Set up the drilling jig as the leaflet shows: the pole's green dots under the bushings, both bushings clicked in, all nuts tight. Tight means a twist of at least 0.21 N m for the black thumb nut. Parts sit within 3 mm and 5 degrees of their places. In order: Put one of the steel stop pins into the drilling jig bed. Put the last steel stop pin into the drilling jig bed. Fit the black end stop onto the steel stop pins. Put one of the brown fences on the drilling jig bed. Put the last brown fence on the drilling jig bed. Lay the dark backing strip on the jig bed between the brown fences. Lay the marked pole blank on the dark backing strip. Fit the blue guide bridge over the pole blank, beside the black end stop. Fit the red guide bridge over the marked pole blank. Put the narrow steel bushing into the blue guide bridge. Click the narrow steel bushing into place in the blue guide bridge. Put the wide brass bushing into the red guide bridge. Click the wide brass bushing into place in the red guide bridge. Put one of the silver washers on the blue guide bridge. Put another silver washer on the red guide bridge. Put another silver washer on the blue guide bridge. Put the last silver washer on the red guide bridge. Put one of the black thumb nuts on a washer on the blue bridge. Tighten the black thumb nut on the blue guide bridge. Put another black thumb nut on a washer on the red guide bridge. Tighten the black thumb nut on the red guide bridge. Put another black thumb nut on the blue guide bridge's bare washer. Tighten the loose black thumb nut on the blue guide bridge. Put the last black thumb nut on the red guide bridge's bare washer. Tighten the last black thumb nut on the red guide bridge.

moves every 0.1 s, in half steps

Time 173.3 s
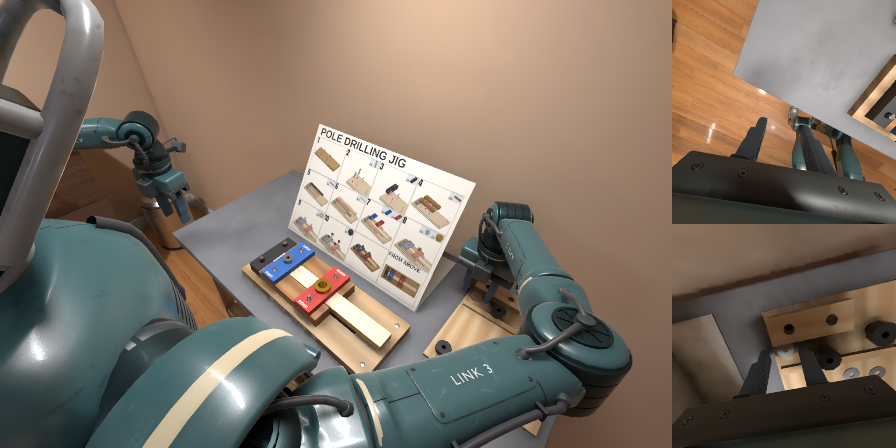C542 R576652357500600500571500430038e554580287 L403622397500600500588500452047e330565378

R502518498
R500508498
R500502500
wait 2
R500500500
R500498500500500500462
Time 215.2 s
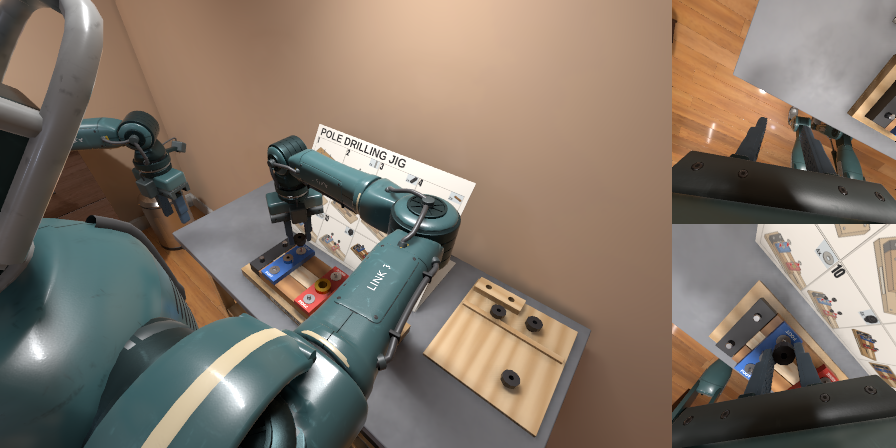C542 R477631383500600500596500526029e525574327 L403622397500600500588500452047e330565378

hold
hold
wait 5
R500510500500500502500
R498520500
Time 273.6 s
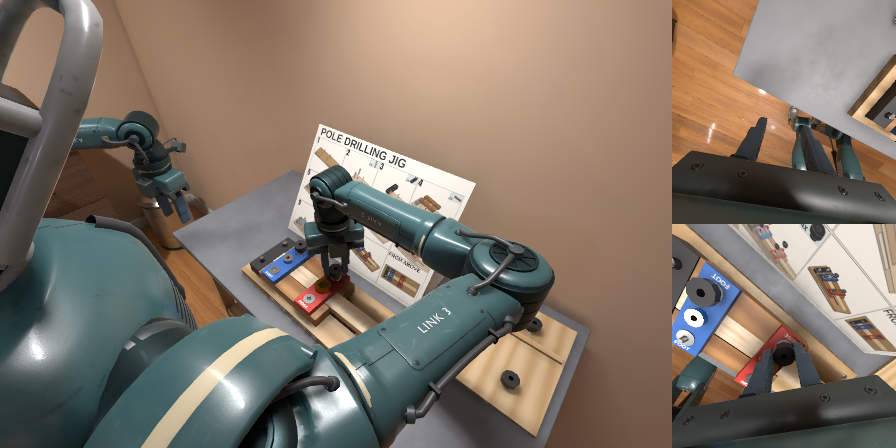C542 R498636363501600498600500505028e545576307 L403622397500600500588500452047e330565378

R500500500502608498500
R500500500500608498500
R498500500500608498500
R498500500500608498500
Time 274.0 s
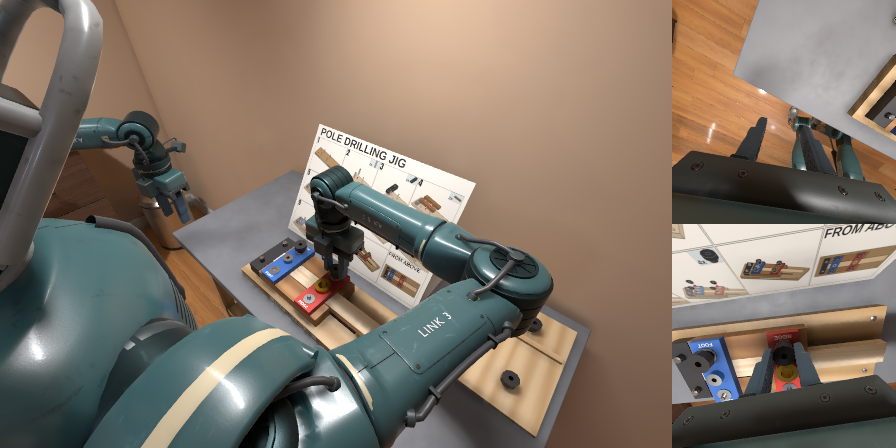C542 R498636363500600499571499430028e545578306 L403622397500600500588500452047e330565378

R498500500500606498500
R498500500500608498500e500502500
R498500500500608498500
R498500500500608498500
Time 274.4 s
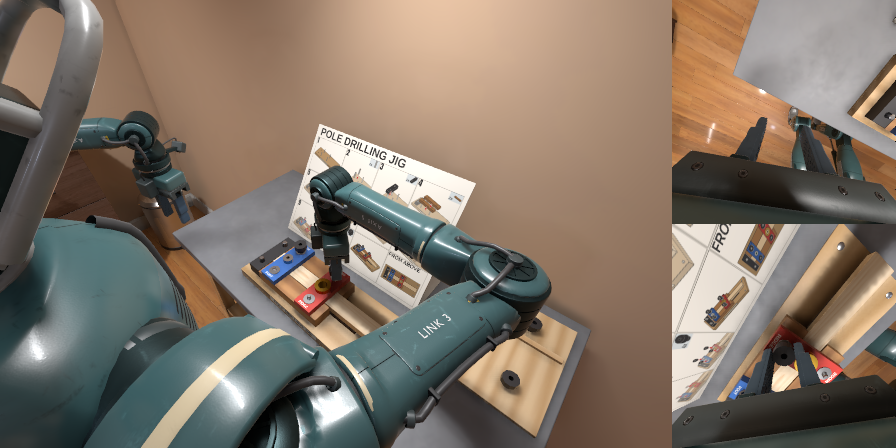C542 R498636363501600499497499400028e545579306 L403622397500600500588500452047e330565378

R498500502502608498500
R498500502502608498500
R498500502502608498500
R498500502502608498500
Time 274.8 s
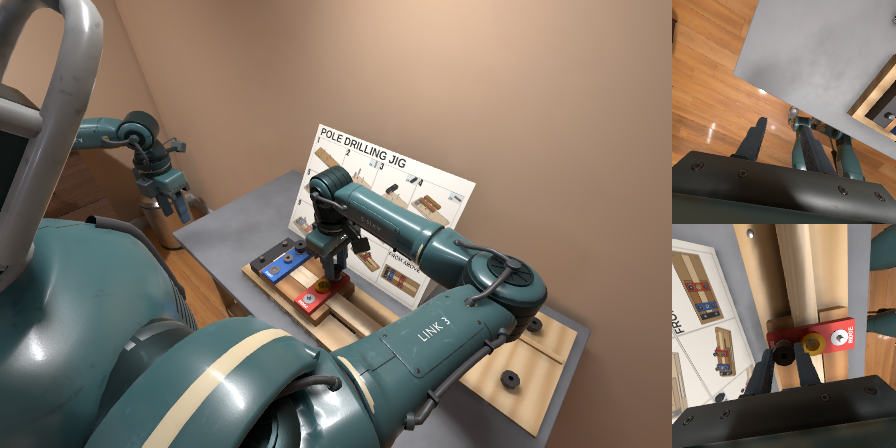C542 R498636363501600498431499427028e544581306 L403622397500600500588500452047e330565378

R498500502502608498500
R500500502502608498500
R500500502502608498500e500500500
R500500502503608496500
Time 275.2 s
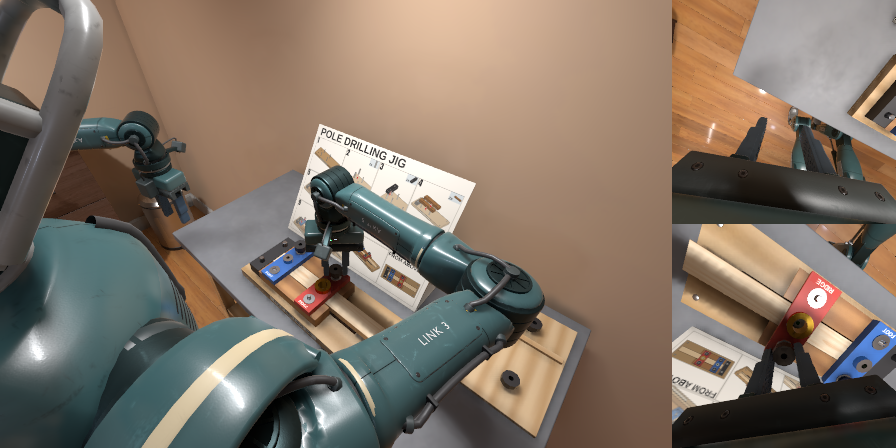C542 R498636363500600498400500501028e544583306 L403622397500600500588500452047e330565378

R500500502503608496500
R500500502502608498500
R500500502500608498500
R500500502500610498500
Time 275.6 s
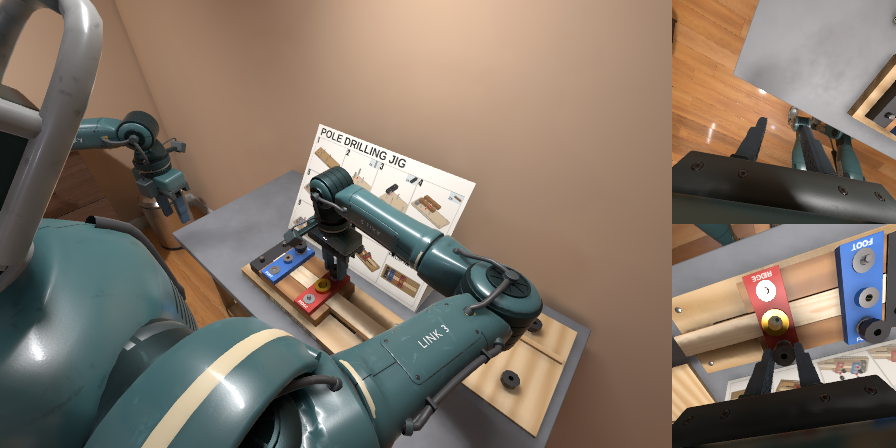C542 R497636363500600499433501574028e544585306 L403622397500600500588500452047e330565378

R500500502500610498500
R500500502500608498500
R500500502502608498500
R500500502502608498500
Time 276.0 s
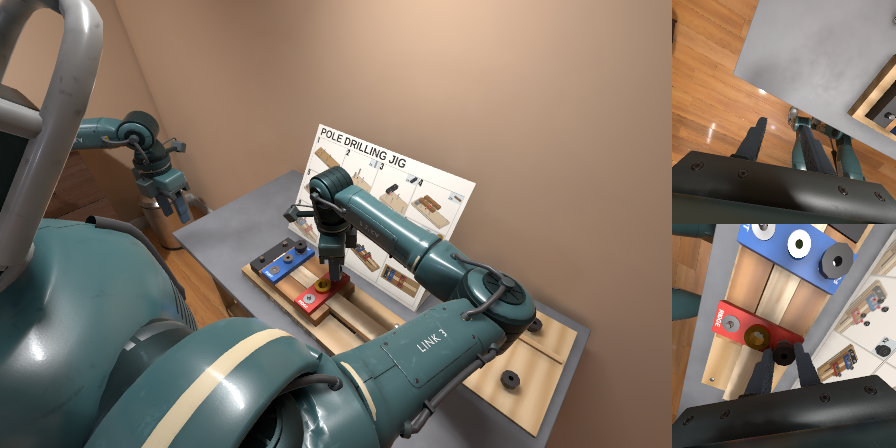C542 R497636363501600498520501598028e543588306 L403622397500600500588500452047e330565378

R500500502502584498500
R500500502502540500500
hold
hold
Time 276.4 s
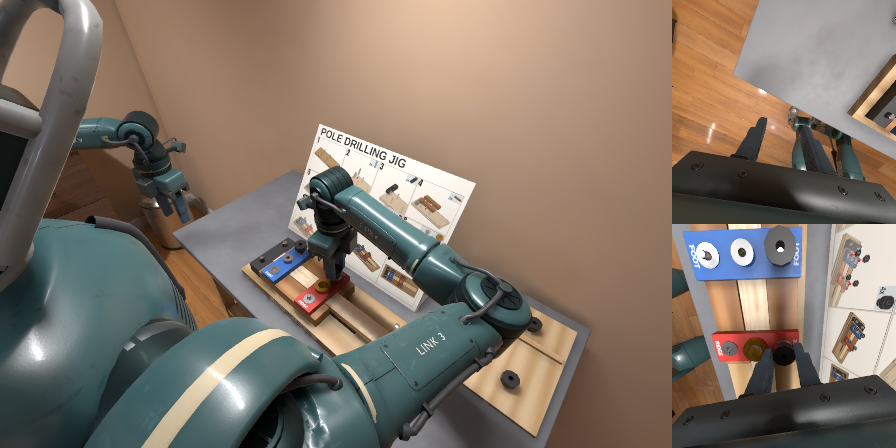C542 R497636363501600498555501583028e543589305 L403622397500600500588500452047e330565378

R500500502500500500510
R500500502500500500507
hold
hold
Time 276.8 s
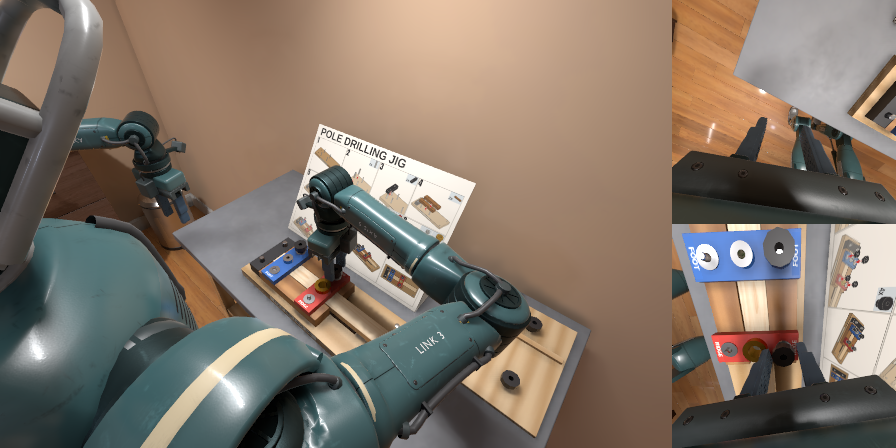C542 R497636363501600498556501583035e542589306 L403622397500600500588500452047e330565378

R500500500502492500500
R500500500500452500500
R500500498498412500500
R500500500500396500500
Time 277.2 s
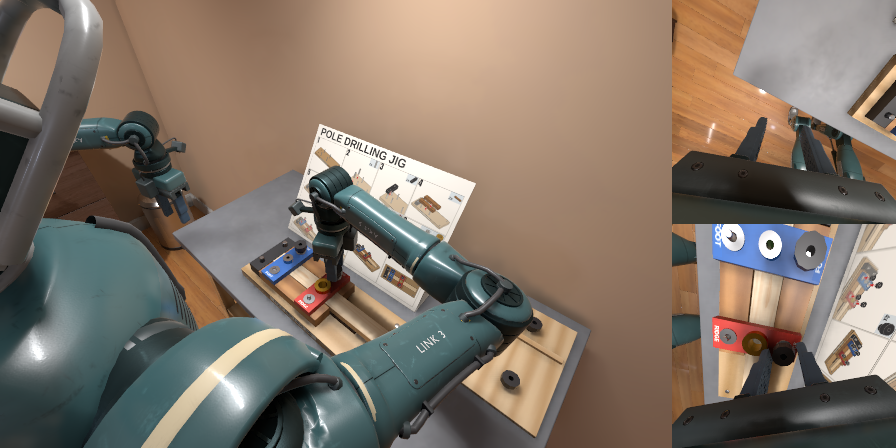C542 R497636363501600498523501597035e543588306 L403622397500600500588500452047e330565378

R500500500500394502500
R500500500498392502500
R500500500498392500500
R500500500500392500500
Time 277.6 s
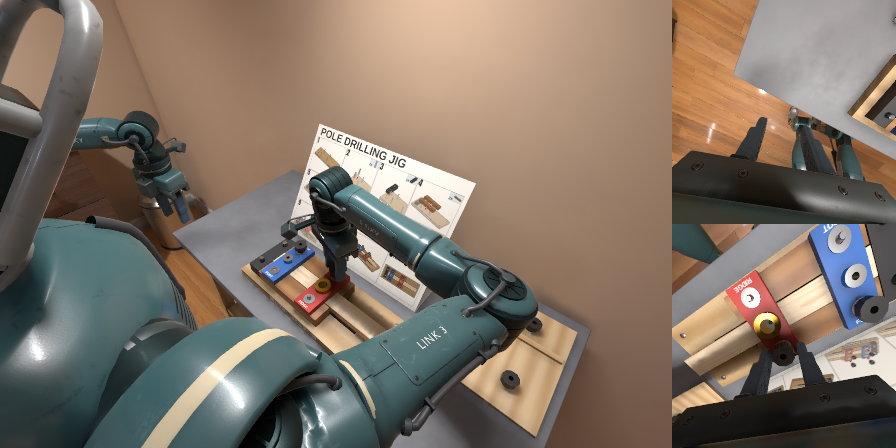C542 R497636363501600498454502589035e543586306 L403622397500600500588500452047e330565378

R500500500500392502500
R502500498498392502500
R500500500498392500500
R500500500500392500500
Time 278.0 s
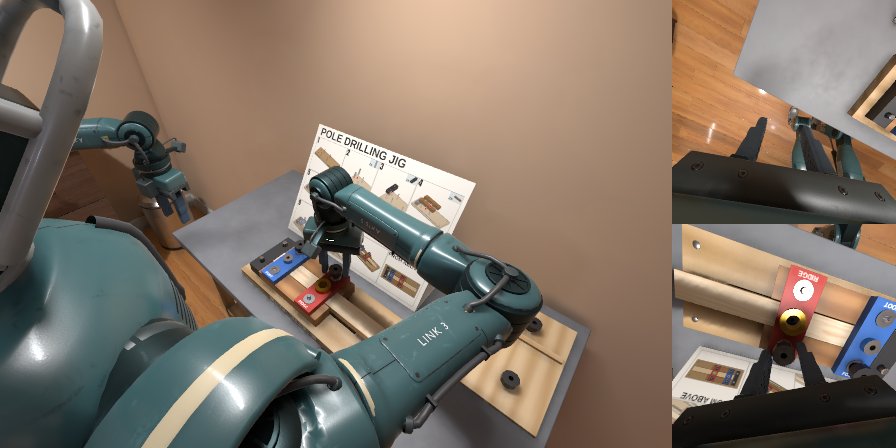C542 R498636363501600499401502516035e544583306 L403622397500600500588500452047e330565378

R500500500500392502500
R500500500498392502500
R500500500498392502500
R500500500500392502500
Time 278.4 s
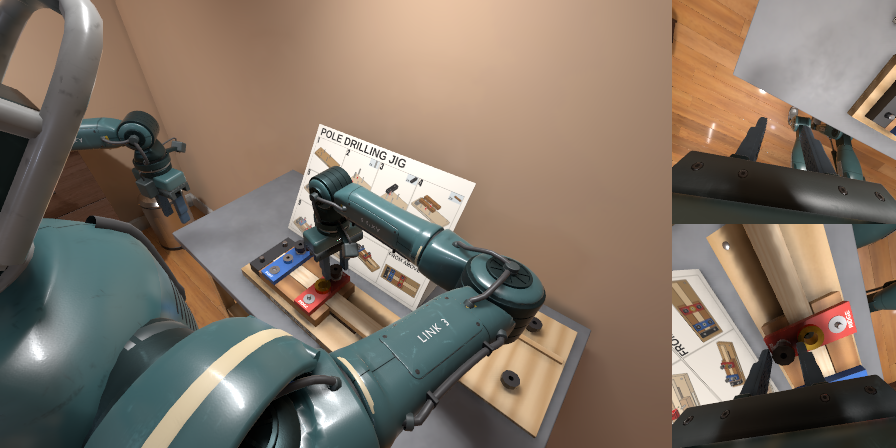C542 R497636363501600499422500437035e544581306 L403622397500600500588500452047e330565378

R500500500500394502500
R500500500498392500500e502484502
R500500500498392500500
R500500500500392502500
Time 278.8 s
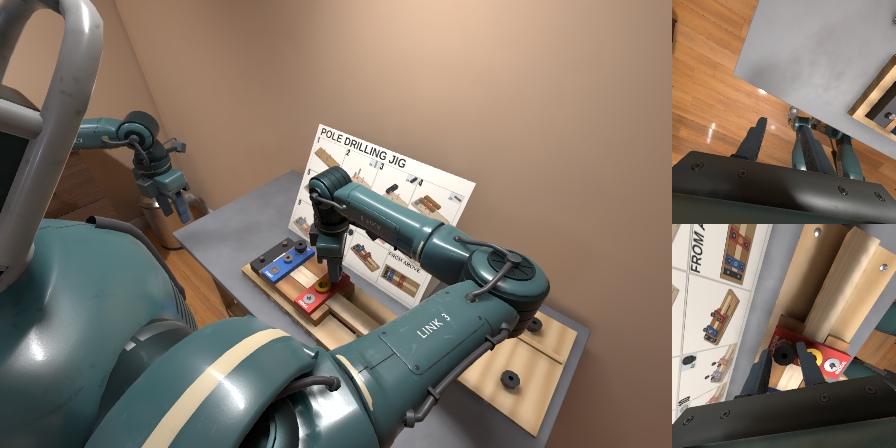C542 R498636363501600499483499401035e544579307 L403622397500600500588500452047e330565378

R500500500498392502500
R500500500498392502500
R500500500500392502500
R500500500500392502500
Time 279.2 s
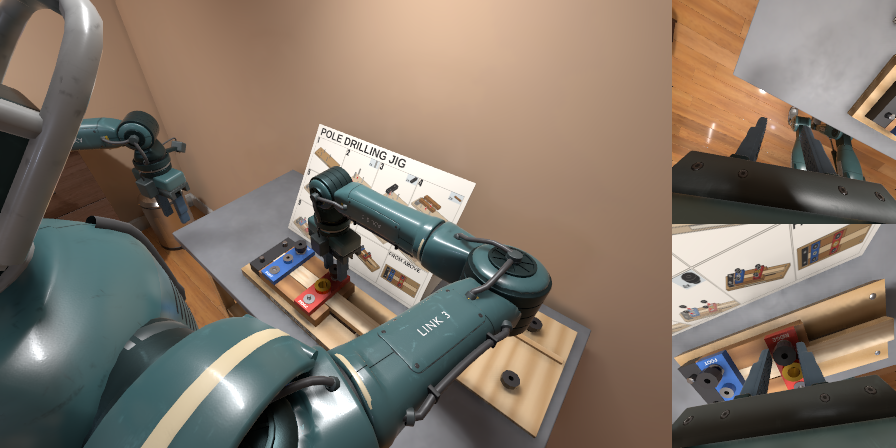C542 R497636363501600499569499428035e545578306 L403622397500600500588500452047e330565378

R500500500498392500500
R500500500498392500500
R500500500500392502500
R500500500500392502500
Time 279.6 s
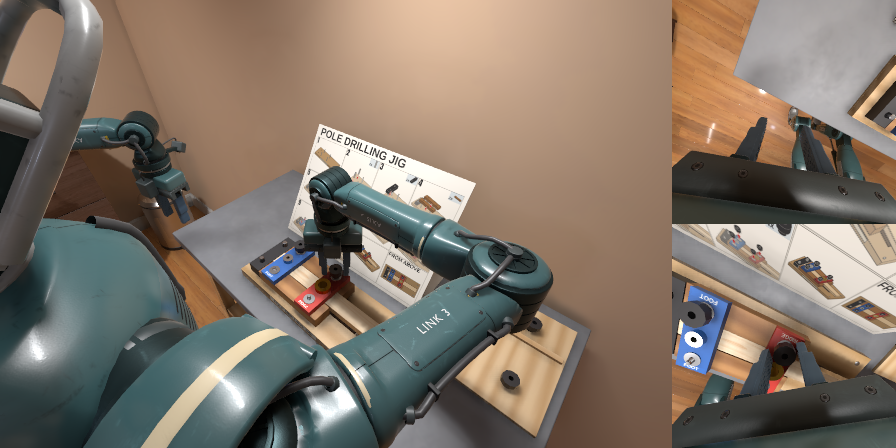C542 R497636363501600499600499502035e545576307 L403622397500600500588500452047e330565378

R500500500498400500500
R500500500498438500500
hold
R500500500500498500500
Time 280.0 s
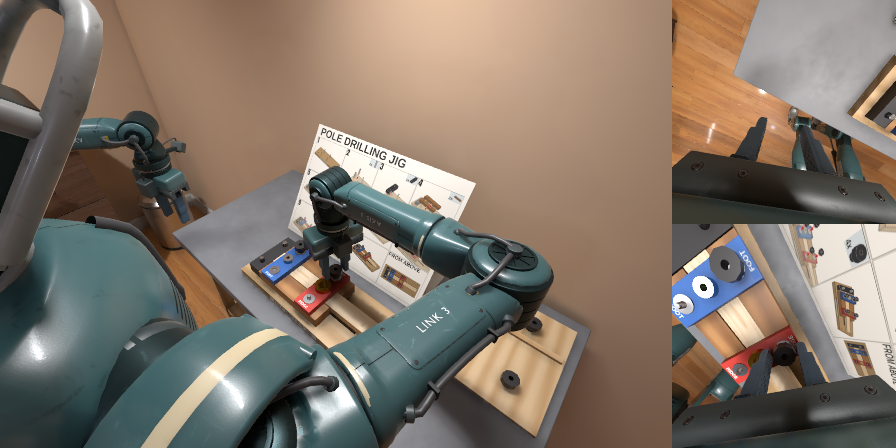C542 R497636363501600498588500548035e545576307 L403622397500600500588500452047e330565378

hold
R500500500500500500465
hold
hold
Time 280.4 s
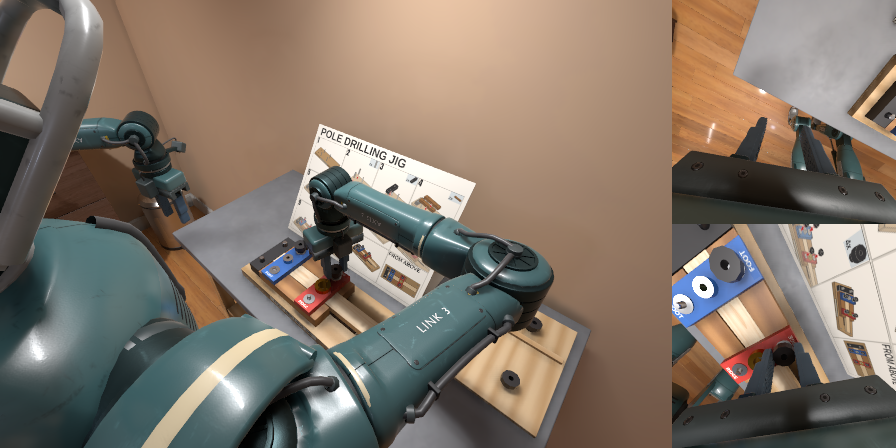C542 R497636363501600499588500548028e545576307 L403622397500600500588500452047e330565378

hold
R500500500500508500500
R500500500502546500500
R500500500502588498500
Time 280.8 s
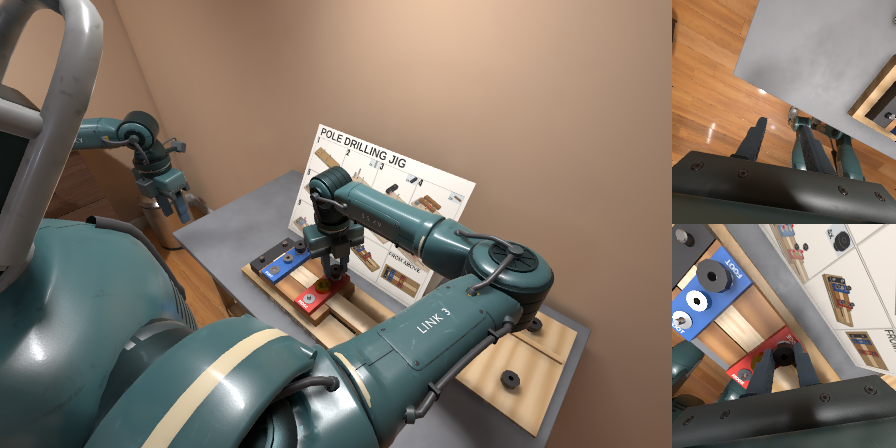C542 R497636363501600499597500525027e545576307 L403622397500600500588500452047e330565378

R500500500502604498500e500498500
R500500500502606498500
R500500500502608498500
R498500500501608496500
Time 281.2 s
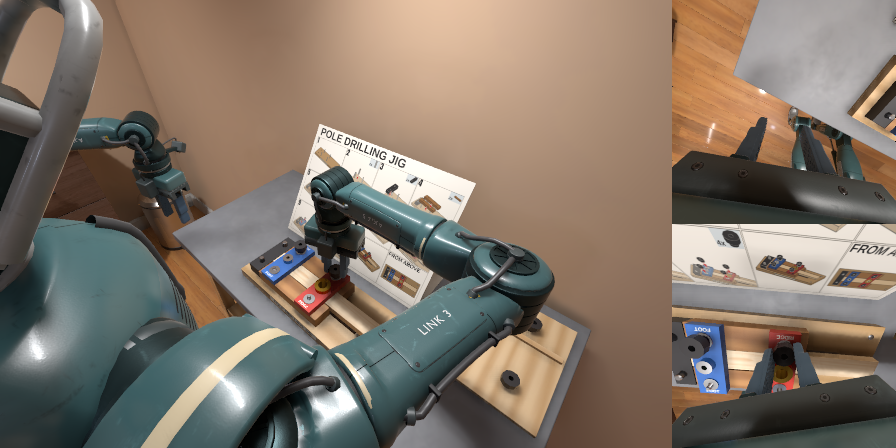C542 R498636363500600499585499447027e545577306 L403622397500600500588500452047e330565378

R498500500501608496500
R498500500501608496500
R498500500500608498500
R498500500500610498500
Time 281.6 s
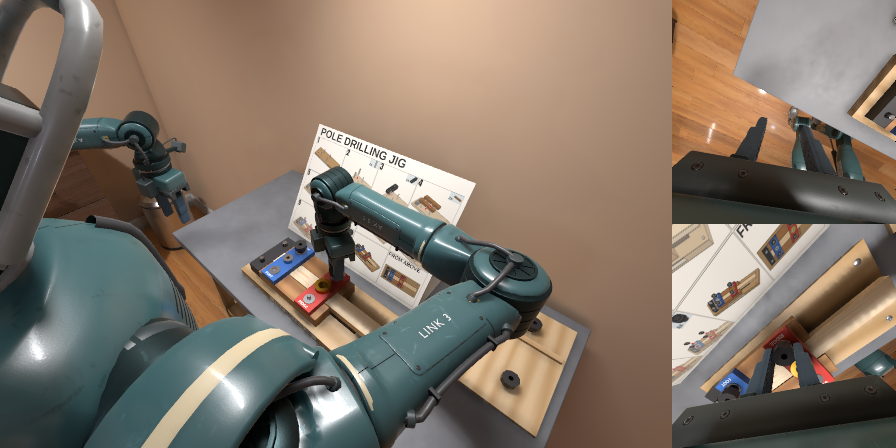C542 R498636363500600499517499402027e545579306 L403622397500600500588500452047e330565378

R498500500500608498500
R498500500500606498500
R498500502501608496500
R498500502501608496500
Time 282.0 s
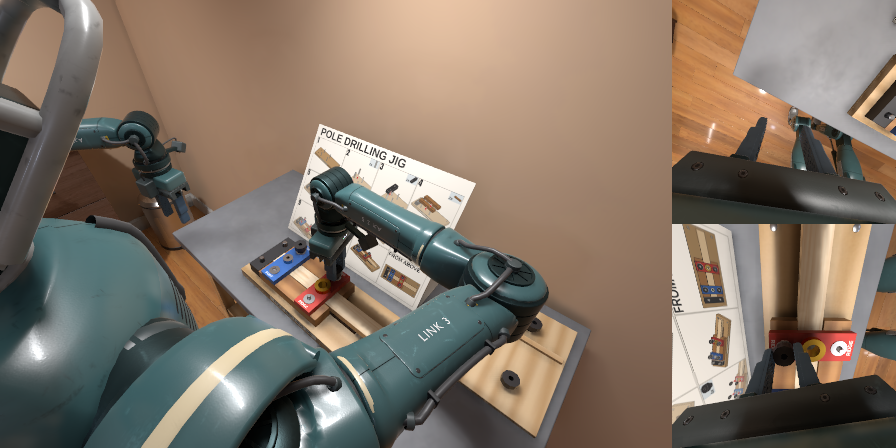C542 R498636363501600498448499415027e544581306 L403622397500600500588500452047e330565378

R498500502502608498500
R498500502502608498500e500502500
R498498502502608498500
R498498502503610496500
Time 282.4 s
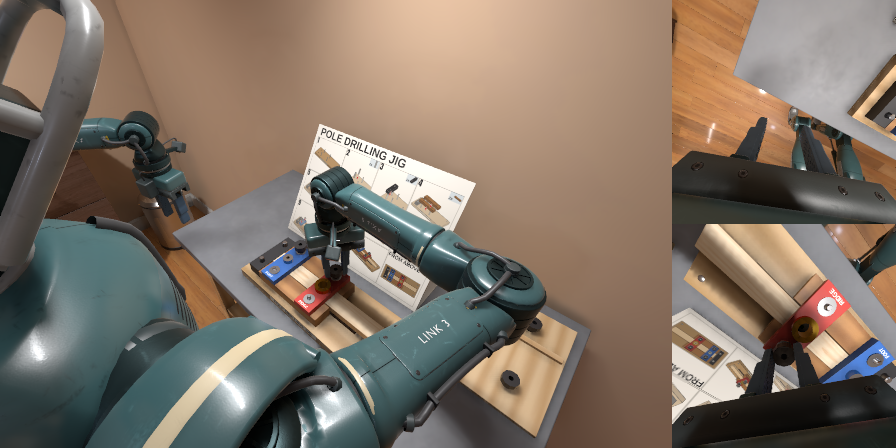C542 R498636363500600498402500481027e544582306 L403622397500600500588500452047e330565378

R500498502503608496500
R500498502503608496500
R500498502503608496500
R500498502503608496500
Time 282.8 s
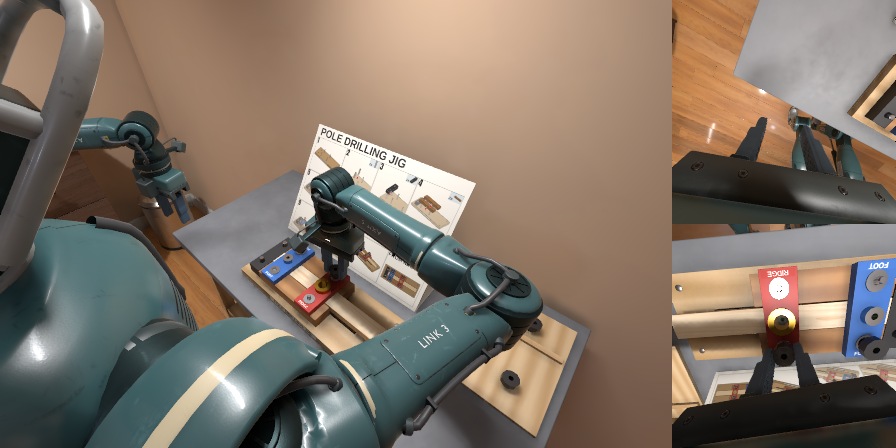C542 R497636363500600498419501559027e544584306 L403622397500600500588500452047e330565378

R500498502503608496500
R500498502501608496500
R500498502501608496500
R500498502500608498500
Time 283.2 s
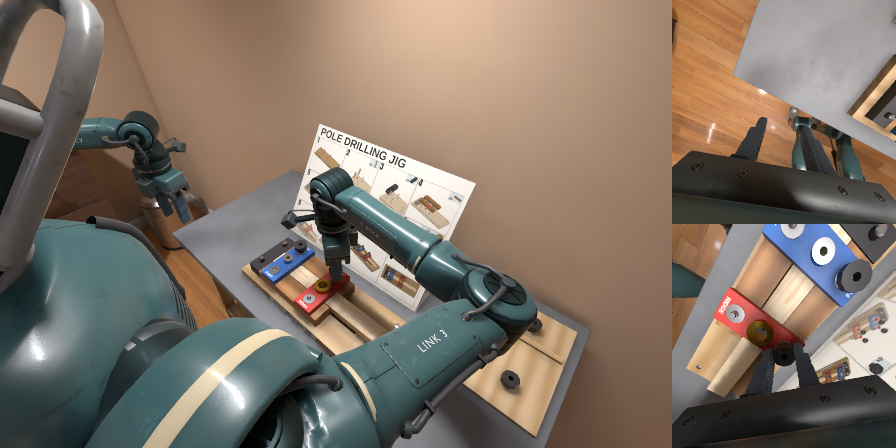C542 R497636363500600499499501600027e543587305 L403622397500600500588500452047e330565378

R500498502500608498500
R500498502500600498500
R500498502500562498500
R500498502500522498500
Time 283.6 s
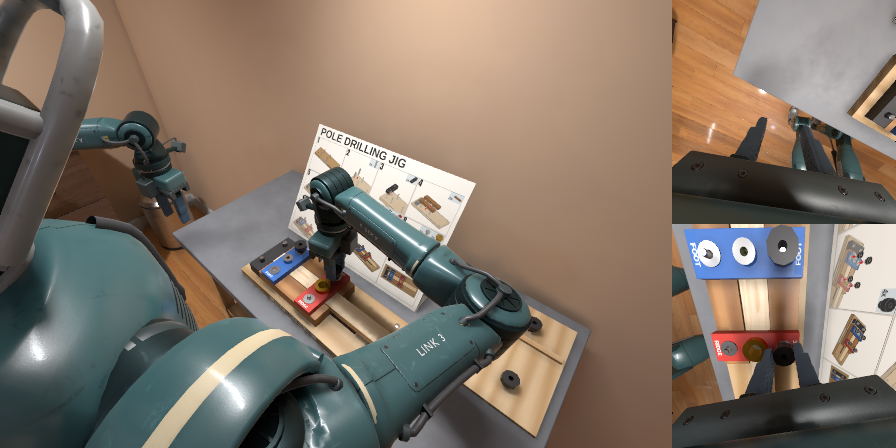C542 R497636363500600498555501584027e543590305 L403622397500600500588500452047e330565378

hold
hold
R500498502500500498510
R500498502500500498508
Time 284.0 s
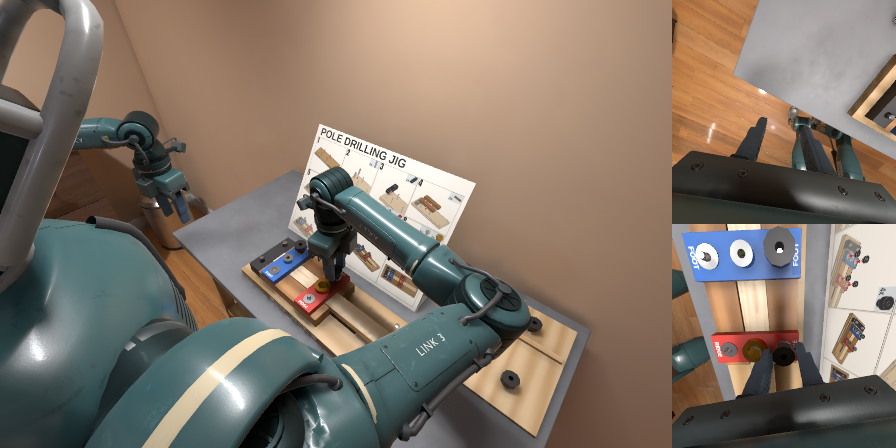C542 R497636363501600499556501583036e542590305 L403622397500600500588500452047e330565378

hold
hold
R500500498500492500500
R500500498500454500500
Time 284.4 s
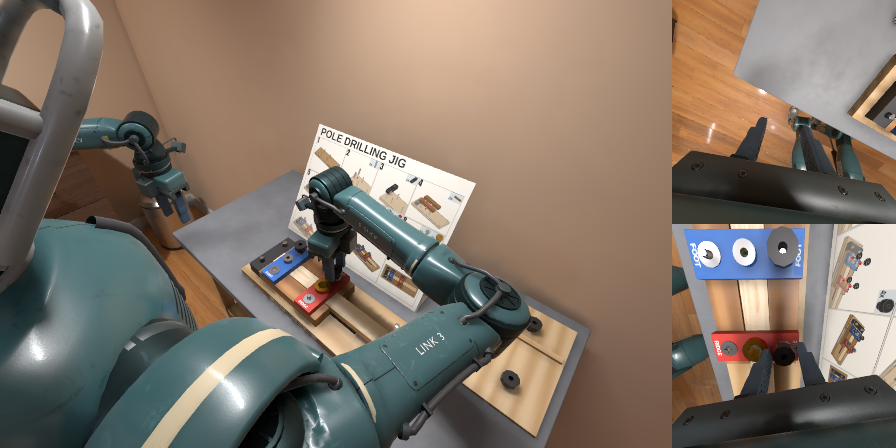C542 R497636363501600499549500587035e542590306 L403622397500600500588500452047e330565378

R500500500500412502500
R500500500498396502500
R500502500498392500500e504480503
R500500500500392500500
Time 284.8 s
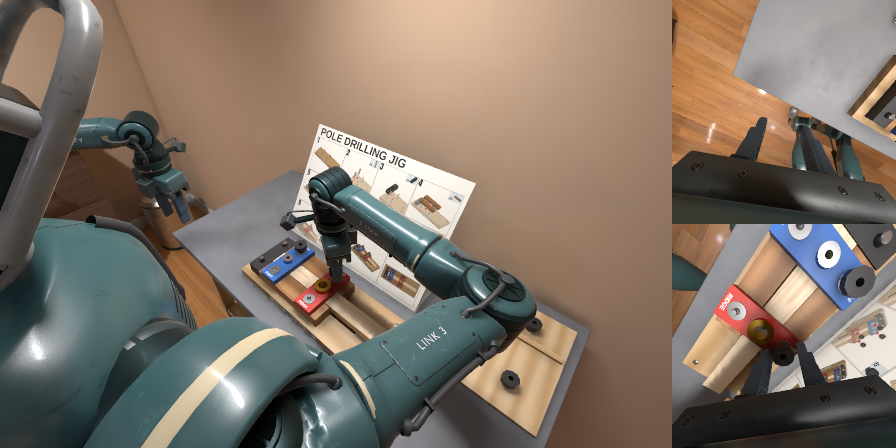C542 R497636363501600499472502596035e543587306 L403622397500600500588500452047e330565378

R500500500500392502500
R500500500498392502500
R502500500498392500500
R500500500500392500500
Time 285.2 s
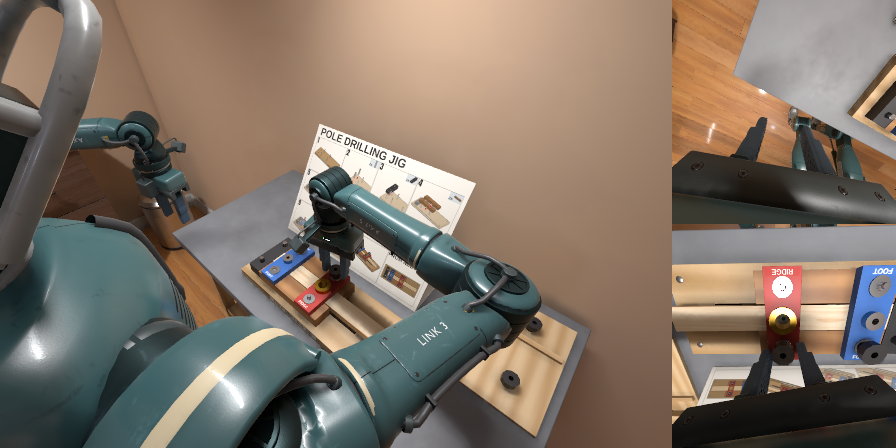C542 R497636363501600499411502545035e544584306 L403622397500600500588500452047e330565378

R500500500500392502500
R500500498498394502500
R500500500498392502500
R500500500500392502500
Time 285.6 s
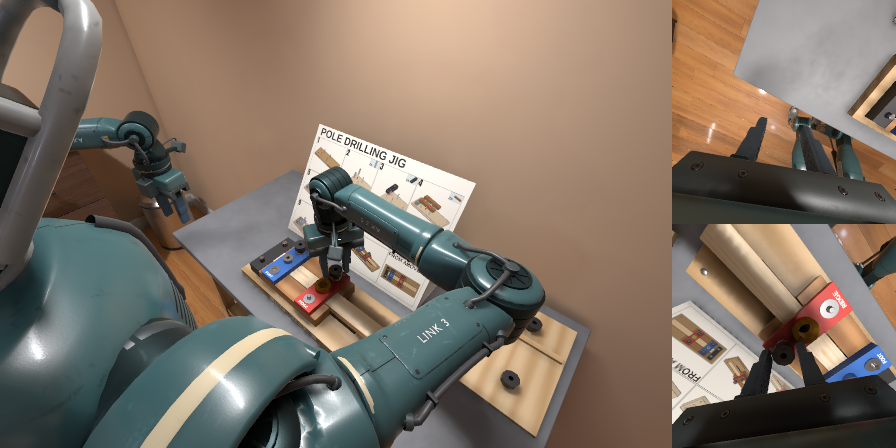C542 R497636363501600499406500465035e544582306 L403622397500600500588500452047e330565378

R500500500500392500500
R500500500500392500500
R500500500498392502500
R500500500498392502500
